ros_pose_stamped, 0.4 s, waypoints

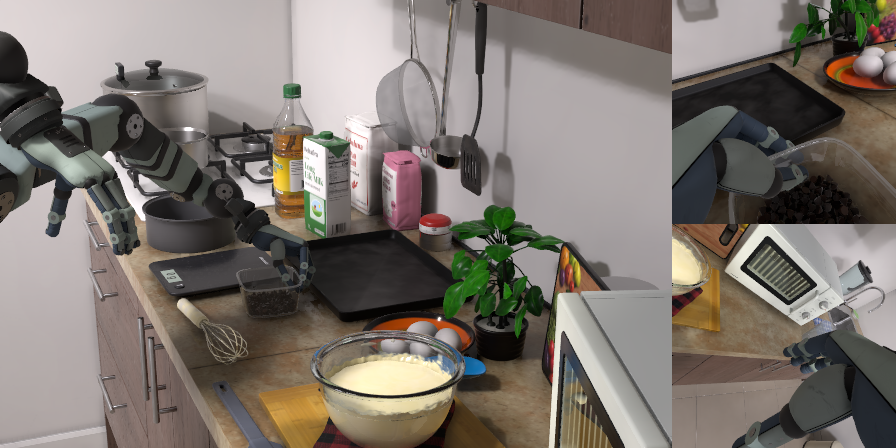R 437 -2 359, 0 0 -100, 100 0 0, 81, tips 13 -10 103, 18 89 104, 3 90 105, -11 90 102. L 339 663 38, 43 -51 -75, -77 -64 -1, 2, tips 13 -31 105, 18 -46 106, 4 -47 105, -10 -47 102. Camera 1137 -904 751, -40 86 -33, 91 42 -1
right_pose: {position: {x: 0.4368, y: -0.0019, z: 0.3592}, orientation: {x: -0.707, y: -0.707, z: 0.002, w: 0.000}}
right_gripper: {position: 0.0806}
right_thumb: {thumb_x: 0.0125, thumb_y: -0.0103, thumb_z: 0.1033}
right_index: {index_x: 0.0178, index_y: 0.0890, index_z: 0.1043}
right_middle: {middle_x: 0.0033, middle_y: 0.0896, middle_z: 0.1053}
right_ring: {ring_x: -0.0106, ring_y: 0.0899, ring_z: 0.1022}
left_pose: {position: {x: 0.3387, y: 0.6626, z: 0.0382}, orientation: {x: 0.845, y: -0.400, z: 0.323, w: 0.149}}
left_gripper: {position: 0.0024}
left_thumb: {thumb_x: 0.0130, thumb_y: -0.0312, thumb_z: 0.1048}
left_index: {index_x: 0.0177, index_y: -0.0456, index_z: 0.1062}
left_middle: {middle_x: 0.0035, middle_y: -0.0468, middle_z: 0.1053}
left_ring: {ring_x: -0.0104, ring_y: -0.0468, ring_z: 0.1024}

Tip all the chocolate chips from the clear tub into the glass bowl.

right_pose: {position: {x: 0.4366, y: -0.0018, z: 0.3592}, orientation: {x: -0.707, y: -0.707, z: 0.001, w: 0.000}}
left_pose: {position: {x: 0.3386, y: 0.6623, z: 0.0400}, orientation: {x: 0.845, y: -0.400, z: 0.323, w: 0.149}}
left_gripper: {position: 0.0000}
left_thumb: {thumb_x: 0.0150, thumb_y: -0.0535, thumb_z: 0.0953}
left_index: {index_x: 0.0169, index_y: -0.0307, index_z: 0.1000}
left_middle: {middle_x: 0.0035, middle_y: -0.0403, middle_z: 0.1027}
left_ring: {ring_x: -0.0104, ring_y: -0.0392, ring_z: 0.1024}
